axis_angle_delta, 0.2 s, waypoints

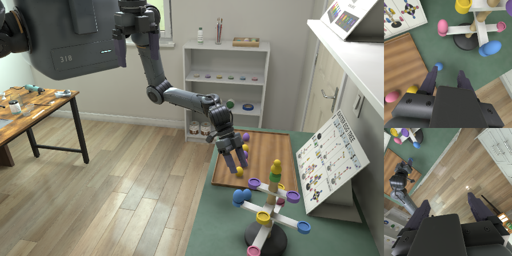R 316 55 601, 0 0 -100, 0 -100 0, 94. L 457 355 160, 53 1 -85, 2 -100 0, 50. Base. Camera 1025 -349 816, -67 56 -48, 65 76 -1

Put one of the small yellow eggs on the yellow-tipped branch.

right position: 0.0 0.0 0.0; rotation: -0.77 -0.58 -0.25 0.1
left position: -5.8 7.9 -2.0; rotation: -0.04 0.24 0.97 10.7
base: 0.0 0.0 0.0
